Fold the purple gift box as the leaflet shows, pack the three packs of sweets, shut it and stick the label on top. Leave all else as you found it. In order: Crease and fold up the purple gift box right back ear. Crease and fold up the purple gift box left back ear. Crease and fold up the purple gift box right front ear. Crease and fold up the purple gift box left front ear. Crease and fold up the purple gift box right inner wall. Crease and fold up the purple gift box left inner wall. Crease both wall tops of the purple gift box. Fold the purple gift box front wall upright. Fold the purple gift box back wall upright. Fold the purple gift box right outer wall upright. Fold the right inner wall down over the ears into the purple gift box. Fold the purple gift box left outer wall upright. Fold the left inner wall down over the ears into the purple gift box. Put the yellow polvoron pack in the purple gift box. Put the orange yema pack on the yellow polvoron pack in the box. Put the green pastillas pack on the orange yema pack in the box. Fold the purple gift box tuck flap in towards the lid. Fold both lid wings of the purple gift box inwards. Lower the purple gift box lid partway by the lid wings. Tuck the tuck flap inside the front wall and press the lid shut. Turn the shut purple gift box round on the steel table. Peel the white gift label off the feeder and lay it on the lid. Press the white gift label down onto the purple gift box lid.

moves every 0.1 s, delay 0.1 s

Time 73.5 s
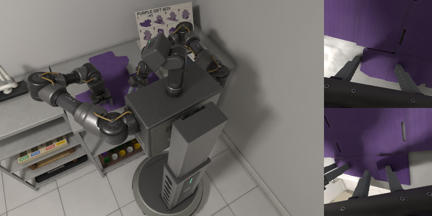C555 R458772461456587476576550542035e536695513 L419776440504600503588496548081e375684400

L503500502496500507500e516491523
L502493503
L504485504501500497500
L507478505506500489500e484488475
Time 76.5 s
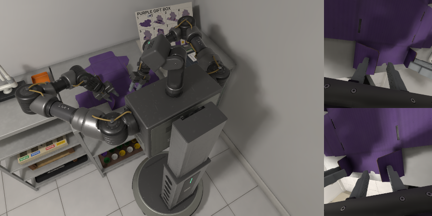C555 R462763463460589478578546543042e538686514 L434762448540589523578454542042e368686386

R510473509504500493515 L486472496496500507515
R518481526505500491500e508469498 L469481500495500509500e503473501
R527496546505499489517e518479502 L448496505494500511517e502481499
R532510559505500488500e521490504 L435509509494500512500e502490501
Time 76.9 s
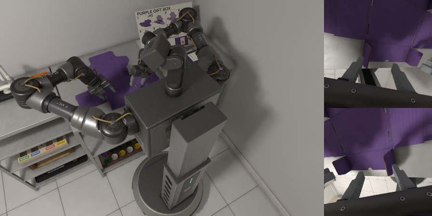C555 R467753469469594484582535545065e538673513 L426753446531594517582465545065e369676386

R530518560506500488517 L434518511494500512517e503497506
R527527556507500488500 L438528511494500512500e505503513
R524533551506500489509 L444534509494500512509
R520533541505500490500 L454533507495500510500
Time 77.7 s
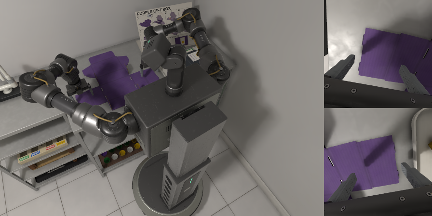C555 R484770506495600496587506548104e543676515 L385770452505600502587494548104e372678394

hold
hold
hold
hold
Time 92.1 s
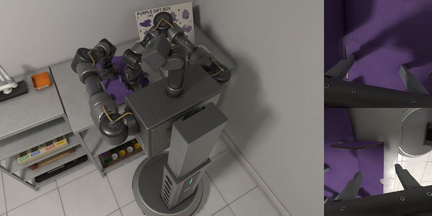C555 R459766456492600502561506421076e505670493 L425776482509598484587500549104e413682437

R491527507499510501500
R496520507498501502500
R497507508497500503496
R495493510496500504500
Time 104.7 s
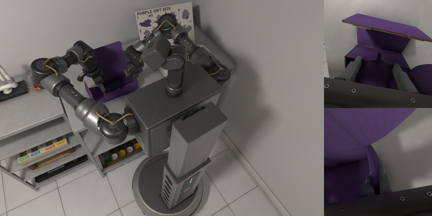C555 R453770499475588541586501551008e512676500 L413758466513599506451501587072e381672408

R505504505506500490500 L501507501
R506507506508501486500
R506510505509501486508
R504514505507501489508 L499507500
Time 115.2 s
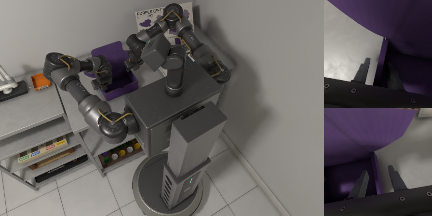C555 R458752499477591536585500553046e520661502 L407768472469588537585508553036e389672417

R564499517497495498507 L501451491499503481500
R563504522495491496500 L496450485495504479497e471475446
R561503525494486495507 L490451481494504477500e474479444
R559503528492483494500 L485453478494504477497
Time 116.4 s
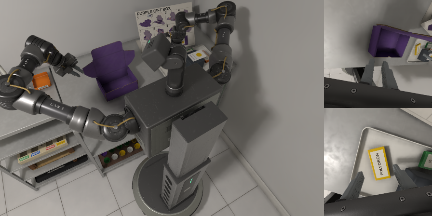C555 R521754526487599506550501587068e587665513 L396718453542587527574450545018e369657370

hold
L500501500500500500497
L501500500
R501500500 L501500500500500501497
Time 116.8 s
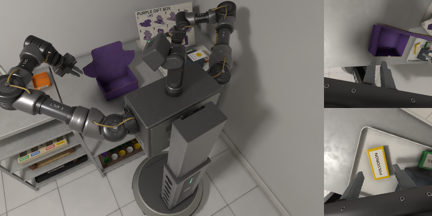C555 R521754526487599507550500587068e587665513 L395718453543586526573450546012e369657370

R502500500
L500500500500500500497
hold
L500500500500500500497
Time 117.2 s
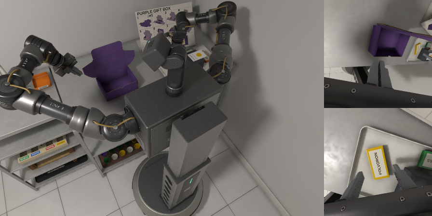C555 R522754526487599507550500587068e587665513 L396718453542587526574450546001e369657370

hold
hold
R500514499
R499529499500499499500
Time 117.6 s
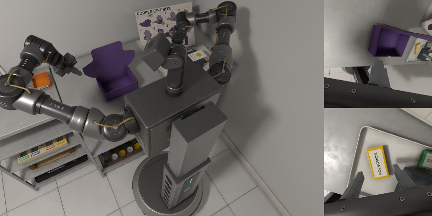C555 R522754526487599507550500587068e587665513 L395718453542587526574450546000e369657370

R499539500
R499539501500500500500
R500533500e495517504
R501524499
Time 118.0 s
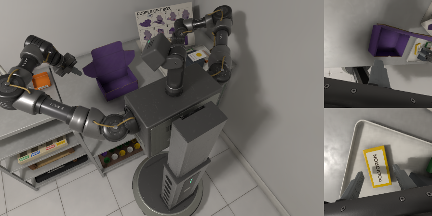C555 R521768526488599506549500587068e584673515 L395718453542587526574450546000e369657370

R501513499
hold
R499500500
R499499500500500500497
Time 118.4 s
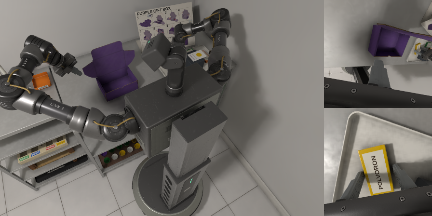C555 R522775526488599507549500587068e583676516 L395718453542587526574450546000e369657370

hold
R500500500
R500500500500500500497
hold
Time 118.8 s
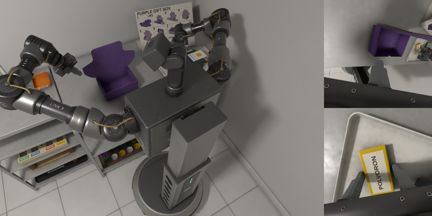C555 R522775526488599507549500587062e583676516 L395718453542587526574450546000e369657370

R500500500500500500497
hold
R500500500500500500497
hold
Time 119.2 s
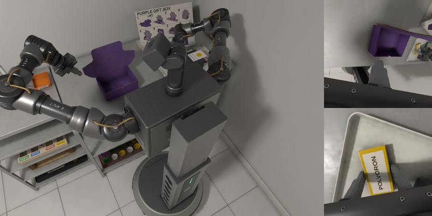C555 R522775526488599506549500587056e583676516 L395718453542587526574450546000e369657370

R500500500500500500497
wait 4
R500485500
R499468499500499500500
R489454494501492500500
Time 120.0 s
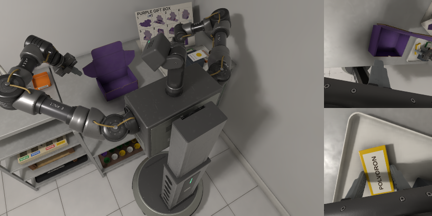C555 R522773526488599506549500587054e583675516 L395718453542587526574450546000e369657370

R477452486500483500500
R462459479500473500500e472471498
R452472474500465500500e459475499
R445482470500460500500
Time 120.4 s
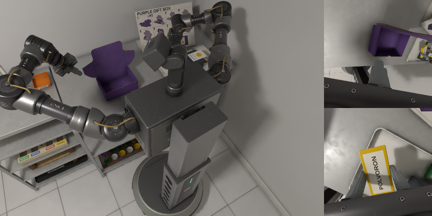C555 R513755521487599504530500595054e579664514 L396718453542587526574450546000e369657370

R444489469500460500500
R444496468500462500500
R444500469499465500500
R443501470499473500500
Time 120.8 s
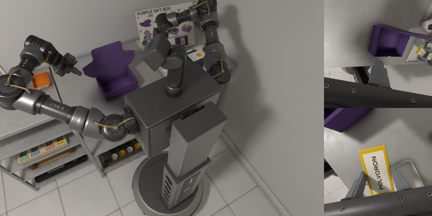C555 R491750508487599497475500597054e558659513 L395718453542587526574450546000e369657370

R443501471500483500500e441499486
R443501472500492501500e441500482
R443501472
R443501472
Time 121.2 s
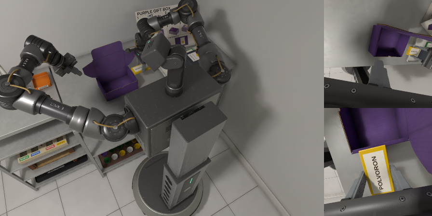C555 R468751496489599493449501586054e533659507 L395718453542587526574450546000e369657370

R444501473
R452500477
R464500483
R481500491
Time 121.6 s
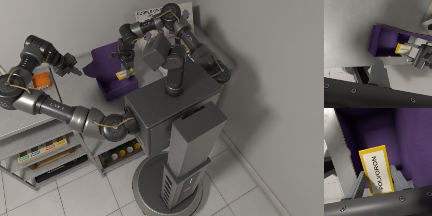C555 R446751484489599492449501586054e512661497 L395718453542587526574450546000e369657370

R494500497
hold
hold
hold
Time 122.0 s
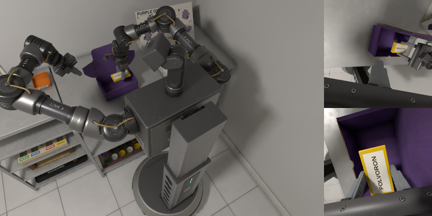C555 R441751482488599493449500586054e508662494 L396718453542587526574450546000e369657370

R499510499
R498522499
R498532499
R497536500
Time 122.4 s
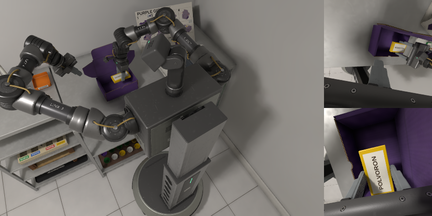C555 R441755481488599492449500586054e507665494 L395718452542587527574450546000e369657370

R498535499501500500500
R498531499
R499525499
R500520499500500500512
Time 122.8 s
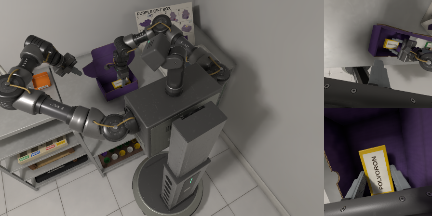C555 R440769481488599493449500586054e504675494 L395718453542587526574450546000e369657370

R500511500
hold
hold
hold
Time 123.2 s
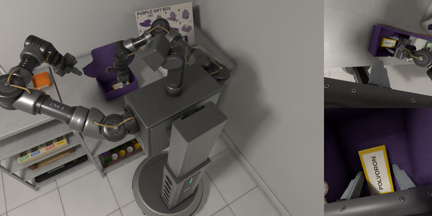C555 R439775481488599493449500586066e503679493 L395718453542587526574450546000e369657370

hold
hold
R501484501
R503466502
R506449503
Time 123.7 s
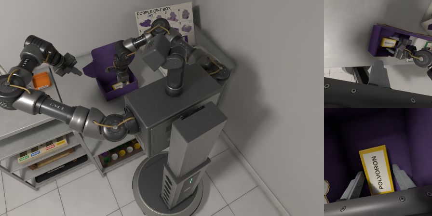C555 R440773481488599493449500586066e503677494 L395718453542587526574450546000e369657370

R512443505500501500500
R528455513500503500500
R546474522500505499500e543476521
R558490529500506498500e552486526
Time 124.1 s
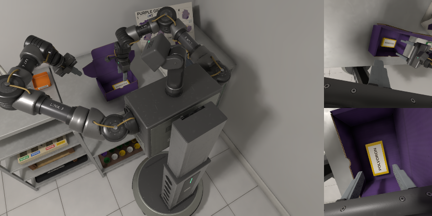C555 R445753484488599494450499587066e511663497 L395718452543587527574450546000e369657370

R562497531500506498500e555491525
R562500530500507499500e556495522
R562500529500508499500
R561499529500511498500
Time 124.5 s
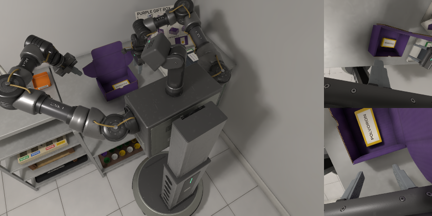C555 R469750497489599495458500591066e534658507 L396718453542587526574450546000e369657370

R561499531500516496500
R560500531500522495500
R561500532500526495500
R560500532500527495500e546500501
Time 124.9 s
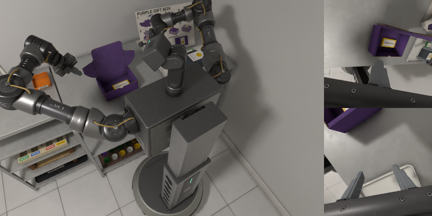C555 R493750510492600498479501598066e556658513 L396718453542587526574450546000e369657370

R560500532500527494500e543500499
R560500532500528494500e540502497
R561500533499528494500e540504496
R560501532499526495500e537505495
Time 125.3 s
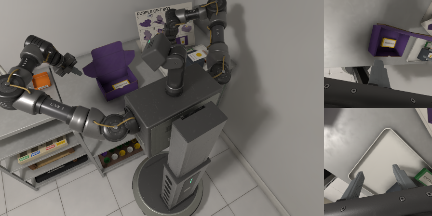C555 R518750523498600499518501598066e575659513 L396718453542587527574450546000e369657370

R560502533499525496500e534507495
R559503532499523496500e529508495
R559504532498522496500e525508495
R558505532498521497500e520508496
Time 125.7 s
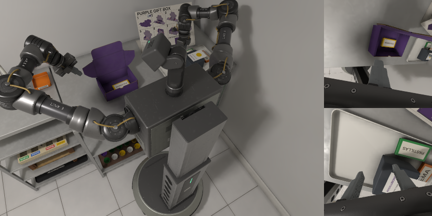C555 R542751537504600497552501585066e590662511 L396718453542587527574450546000e369657370

R559505532498521497500
R559505532498521496500
R557505531498521496500
R549504527498518497500
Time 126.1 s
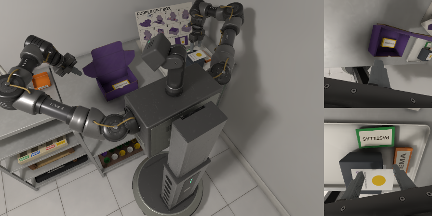C555 R566753551506599492575501566066e597665510 L396718453542587527574450546000e369657370

R536503520499513498500
R519501511500507499500
hold
R500499501
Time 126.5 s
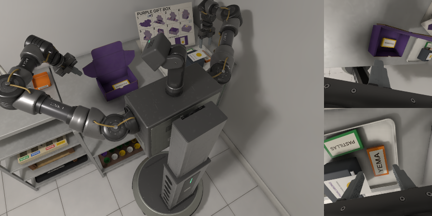C555 R581754560506599488587501549066e595669512 L396718453542587526574450546000e369657370

hold
hold
R496506506500500499500 L500500500
R494512510
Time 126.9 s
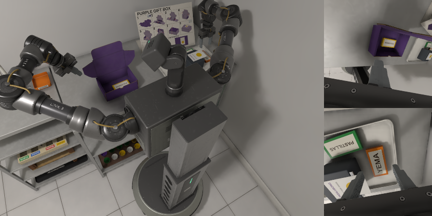C555 R581754560507599488587500549066e595669512 L395718453542587526574450546000e369657370

R494523508
R498531502
R501534497
R503531496
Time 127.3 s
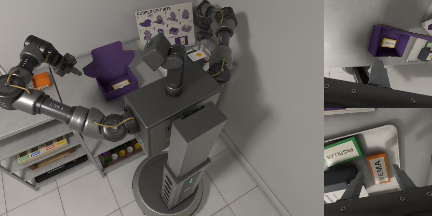C555 R579762562508599488587499549066e590674514 L395718453542587526574450546000e369657370

R503527495
R502522495
R501513497
hold
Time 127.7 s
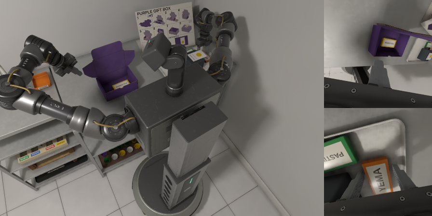C555 R580774561508599488587499549066e591680515 L396718453542587526574450546000e369657370

hold
R500500500500500500497
R500500500500500500496
hold
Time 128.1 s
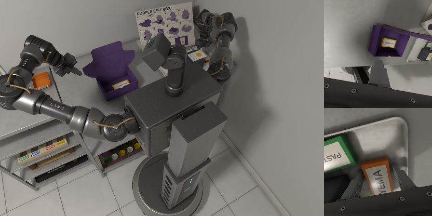C555 R580775561507599488587499549066e592681515 L395718453542587526574450546000e369657370

R500499500500500500497
hold
R500500499500500500497
hold
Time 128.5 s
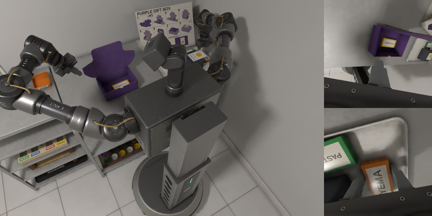C555 R580775561507599488587499549056e592681515 L395718453542587526574450546000e369657370

R500500500500500500497
hold
hold
hold
hold
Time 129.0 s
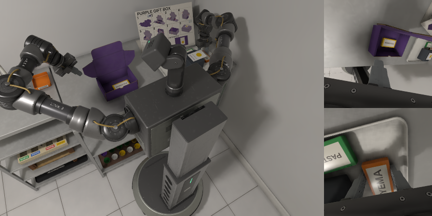C555 R580775561507599488587499549054e592681515 L395718453542587526574450546000e369657370

hold
R501484503
R502467506
R501448508
R499440506500501500500
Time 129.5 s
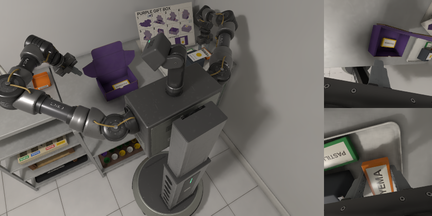C555 R581767562507599488587500549054e591678514 L396718453542587526574450546000e369657370

R487444497500506500500
R472458485499512500500
R456478474499519500500e503479494
R446493468500524499500e502484495
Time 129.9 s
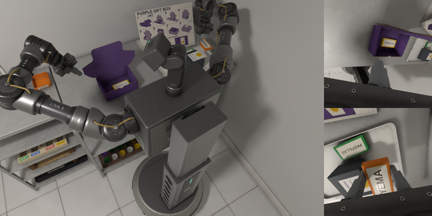C555 R573747559505599487592500539054e590667513 L395718453542587526574450546000e369657370

R441501465500526500500e499488497
R439502465500526500500e495492499
R439501464499526501500
R440502464499527501500
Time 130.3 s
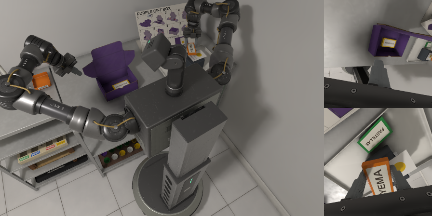C555 R550746545502599487600499504054e590661511 L395718453542587526574450546000e369657370

R439502464499527501500
R439502465500526500500e477499505
R439502465500526500500e471494504
R439502464499527501500e467495504
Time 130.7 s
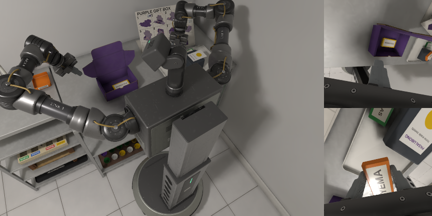C555 R526747530497599488595499468054e583662513 L396718453542587526574450546000e369657370

R439502464499527501500
R439503464500526501500
R440503464500526501500
R441502465499526501500
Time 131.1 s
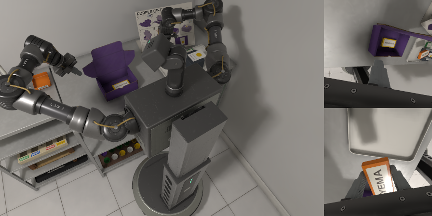C555 R502748515492599490576500435054e569661514 L395718453542587526574450546000e369657370

R440502466499524500500e447502497
R440502466500520500500
R439501468500512500500
R439501470500505501500
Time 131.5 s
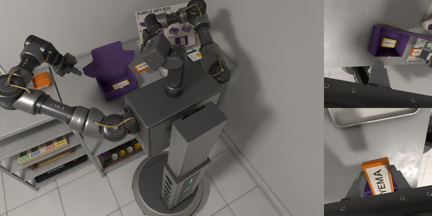C555 R478749501489599493553500415054e547663513 L395718453542587526574450546000e369657370

R439501472
R440501472e442503476
R449501476e450501475
R462501482
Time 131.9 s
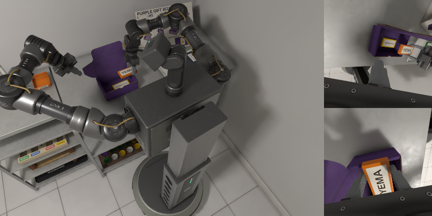C555 R454749489489599493551500414054e523665505 L395718453542587526574450546000e369657370

R479500491
hold
hold
hold
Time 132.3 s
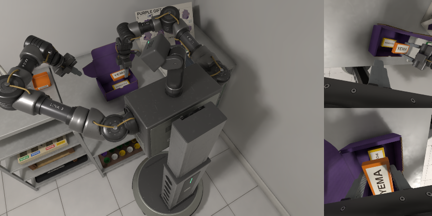C555 R446750485489599493551500414054e513665498 L395718453542587526574450546000e369657370

hold
R499509498
R498520498
R498529498
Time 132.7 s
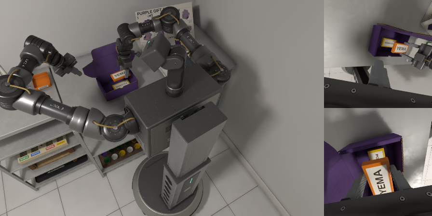C555 R446752485488599493551500414054e513666499 L395718452542587527574450546000e369657370

R497531499
R497530498
R497528498
R498524498
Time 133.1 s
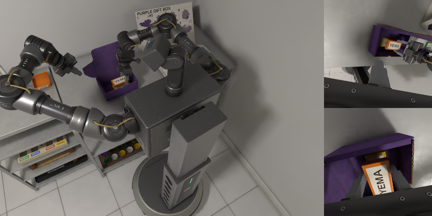C555 R445764484489599493551500414054e510675499 L395718453542587526574450546000e369657370

R500519499500500500512
R501511500
hold
hold
